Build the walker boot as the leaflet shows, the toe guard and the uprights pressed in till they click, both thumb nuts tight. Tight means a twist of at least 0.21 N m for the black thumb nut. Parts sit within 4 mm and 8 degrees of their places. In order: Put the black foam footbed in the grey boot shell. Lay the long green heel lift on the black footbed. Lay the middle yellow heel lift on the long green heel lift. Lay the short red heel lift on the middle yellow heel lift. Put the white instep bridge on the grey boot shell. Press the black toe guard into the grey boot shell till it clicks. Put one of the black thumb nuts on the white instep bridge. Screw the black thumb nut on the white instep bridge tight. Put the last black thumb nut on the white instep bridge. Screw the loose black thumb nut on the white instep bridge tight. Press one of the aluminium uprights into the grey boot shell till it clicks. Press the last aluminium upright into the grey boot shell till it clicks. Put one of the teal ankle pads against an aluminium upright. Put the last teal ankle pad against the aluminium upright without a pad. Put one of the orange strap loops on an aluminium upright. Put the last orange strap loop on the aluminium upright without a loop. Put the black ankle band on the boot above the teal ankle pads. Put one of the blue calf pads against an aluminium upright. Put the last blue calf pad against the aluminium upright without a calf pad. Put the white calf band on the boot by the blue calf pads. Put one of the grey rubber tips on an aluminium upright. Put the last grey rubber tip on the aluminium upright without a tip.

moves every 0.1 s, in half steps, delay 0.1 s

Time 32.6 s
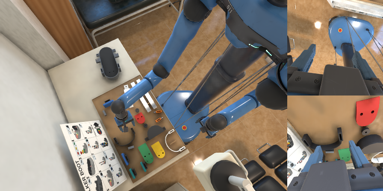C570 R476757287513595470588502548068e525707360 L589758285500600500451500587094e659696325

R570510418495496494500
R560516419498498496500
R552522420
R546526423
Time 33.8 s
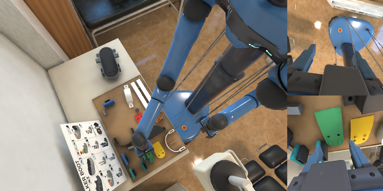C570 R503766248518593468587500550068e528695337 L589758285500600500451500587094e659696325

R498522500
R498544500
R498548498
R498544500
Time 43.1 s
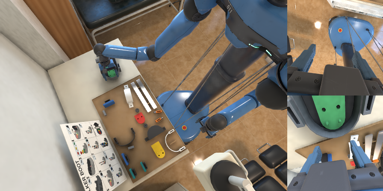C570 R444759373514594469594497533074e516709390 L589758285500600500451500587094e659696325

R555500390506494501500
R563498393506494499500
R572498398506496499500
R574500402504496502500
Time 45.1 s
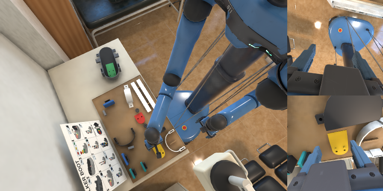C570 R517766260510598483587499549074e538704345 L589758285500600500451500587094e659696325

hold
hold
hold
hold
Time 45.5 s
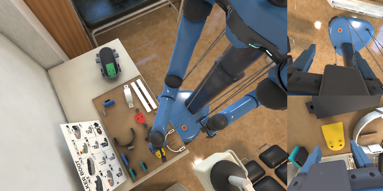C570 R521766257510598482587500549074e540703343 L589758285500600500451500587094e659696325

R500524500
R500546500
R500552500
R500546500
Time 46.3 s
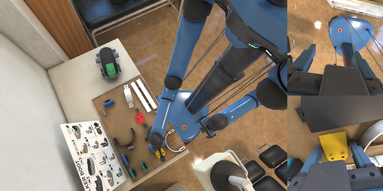C570 R521779257511598482587500549074e539702341 L589758285500600500451500587094e659696325

R500500500500500500460
R500500500500500500460
R500498500500500500460
R500500502500500500460
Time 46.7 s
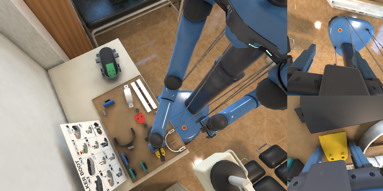C570 R521779257510598482587500549061e539702341 L589758285500600500451500587094e659696325

R500500500500500500490
R500500500500500500490
R500498500500500500490
R500486500
R500472500
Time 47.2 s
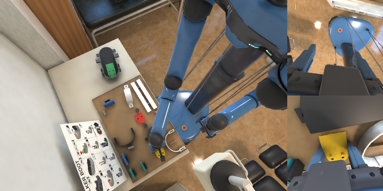C570 R521779257511598482587500549057e539702341 L589758285500600500451500587094e659696325

R500458500
R500450502
R500458502
R500472500
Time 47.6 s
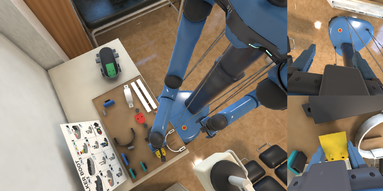C570 R521770257510598482587500549057e539703343 L589758285500600500451500587094e659696325

R500486498
hold
R500500500
hold
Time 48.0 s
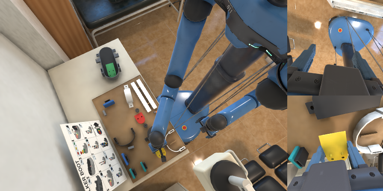C570 R521766257511598482587500549057e540703343 L589758285500600500451500587094e659696325

R496498504
R476498519500502500500
R452498537
R431496554500504502500
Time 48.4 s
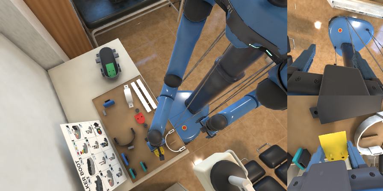C570 R517766260510598482587500549057e539704345 L589758285500600500451500587094e659696325

R419494569502504502500
R416492579502504502500
R417492587502504502500
R423492593502504502500
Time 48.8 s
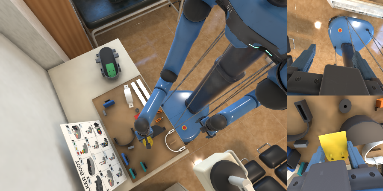C570 R499765276509598482589500546057e535708354 L589758285500600500451500587094e659696325

R428490598502504500500
R435490604502504500500
R443488607502504502500
R451486610502504502500
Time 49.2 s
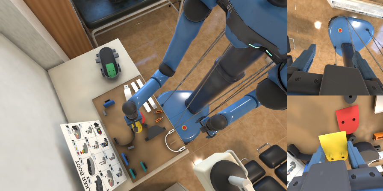C570 R484762298508598482590500543057e533711365 L589758285500600500451500587094e659696325

R456486613502504500500
R458488611502506500500
R453490608502506500500
R445494602502504500500
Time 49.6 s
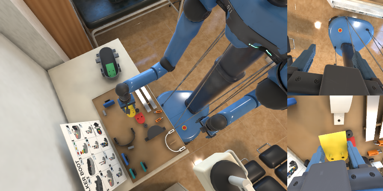C570 R474759323507598482592500540057e535714376 L589758285500600500451500587094e659696325

R436498599502504500500
R430500596502504500500
R428502598502504500500
R432502602500506500500
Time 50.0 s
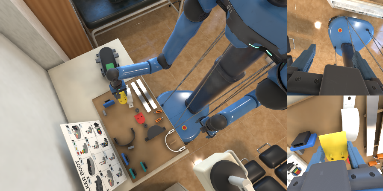C570 R459759344507598482593500537057e531714381 L589758285500600500451500587094e659696325

R437502605500506500500
R445502608500504500500
R452500612500504500500
R460500613500504500500
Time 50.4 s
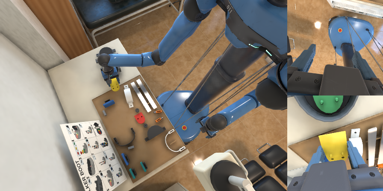C570 R447760368507598481594499533057e522711386 L589758285500600500451500587094e659696325

R466502612500504500500
R475508601500504500500
R483516582498504500500
R491520551
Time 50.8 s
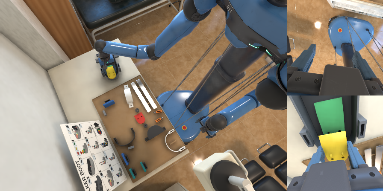C570 R440761391507598480595499530057e516708394 L589758285500600500451500587094e659696325

R497518525
R499510508502500502500
hold
R500500498
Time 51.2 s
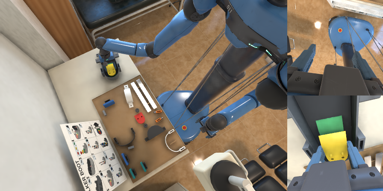C570 R439764397506598480595500530057e514708396 L589758285500600500451500587094e659696325

hold
hold
R500502498
R498504498
R498506498
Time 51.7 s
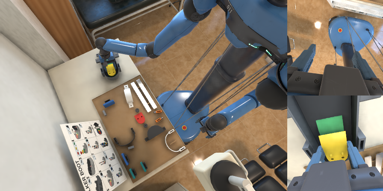C570 R439765396506598480595500530057e514708396 L589758285500600500451500587094e659696325

R500506498
R500508498
R500508500
R500508500
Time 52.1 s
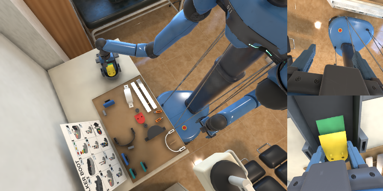C570 R439766396506598480595500530057e514708396 L589758285500600500451500587094e659696325

R500508500
R502508500
R500508500
R500506500
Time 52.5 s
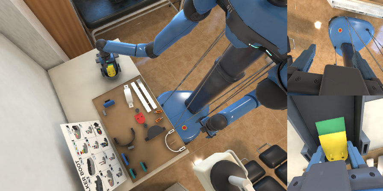C570 R439768396506598480595500530057e514708396 L589758285500600500451500587094e659696325

R500500500
hold
hold
hold
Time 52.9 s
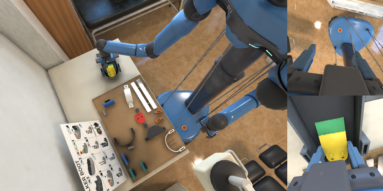C570 R439768396506598480595500530057e514708396 L589758285500600500451500587094e659696325

hold
hold
R500500500500500500514
R500500500500500500513
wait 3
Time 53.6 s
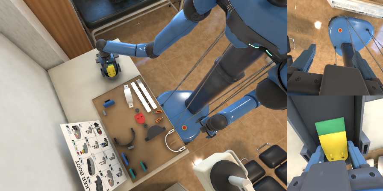C570 R439768396506598480595500530068e514708396 L589758285500600500451500587094e659696325

hold
R500498500
R500492500
R500482500
R502468496
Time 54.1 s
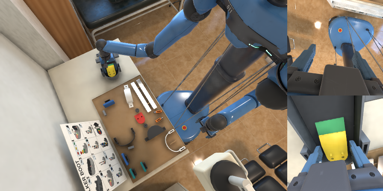C570 R439768396506598480595500530070e514708396 L589758285500600500451500587094e659696325

R501456486
R504456465502498498500
R508466443504496498504
R513486418506494497500
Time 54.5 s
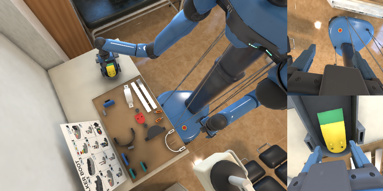C570 R439760392507598480595500530070e514708395 L589758285500600500451500587094e659696325

R521500397506494499500
R530510388508494499500
R536514388508492499500
R542514387506492501500
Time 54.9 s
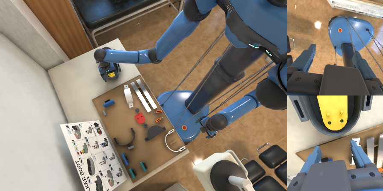C570 R444759371508599486594497534074e518710387 L589758285500600500451500587094e659696325

R549514390506494501500
R555512394506494501500
R564512399506492503500
R570512402504492504500
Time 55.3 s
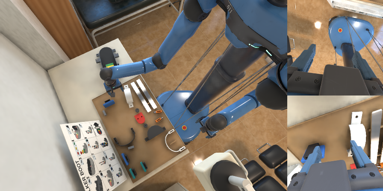C570 R454762346508599493592495539074e524711379 L589758285500600500451500587094e659696325

R574512406504492504500
R581512411505492506500
R588512418503492506500
R587510426503494506500
